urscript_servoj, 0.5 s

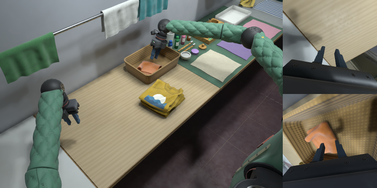R joints 87 44 -95 66 112 -74 18, 970 -356 76, 0 39 -92, 0 -92 -39, 35. L joints 82 52 -78 90 97 -96 -4, 831 342 152, -14 -16 -98, -66 -72 21, 33. Torso joints 613. Base. Camera 144 620 1027, 48 -51 -71, -71 -70 2
servoj([1.5197, 0.7655, -1.6522, 1.1547, 1.9625, -1.2972, 0.3168]) # right
rq_move(175) # right
servoj([1.4287, 0.9074, -1.3596, 1.5707, 1.6877, -1.6748, -0.0757]) # left
rq_move(179) # left
set_torso([0.613])
set_base([0.000, 0.000, 0.0000])

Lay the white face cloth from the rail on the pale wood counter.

servoj([1.5759, 0.7655, -1.6622, 1.2050, 1.9415, -1.3401, 0.3811]) # right
servoj([1.4264, 0.9071, -1.3606, 1.5702, 1.6862, -1.6723, -0.0766]) # left
set_torso([0.615])
set_base([0.000, 0.000, -0.0001])
